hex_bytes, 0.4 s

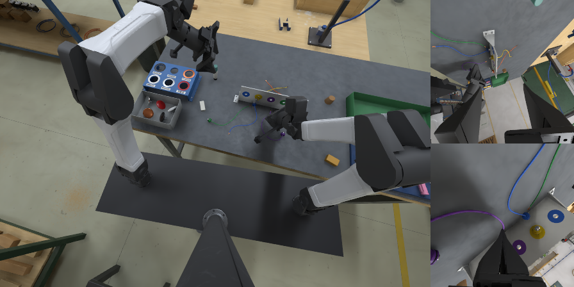R 237 643 375, -1 71 70, -55 -59 59, 0. L -4 442 498, 80 60 7, 12 -27 95, 75. Camera 680, 0 93 36, 100 0 0

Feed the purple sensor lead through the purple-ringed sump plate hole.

800800800800800800FF9800800800800800800000
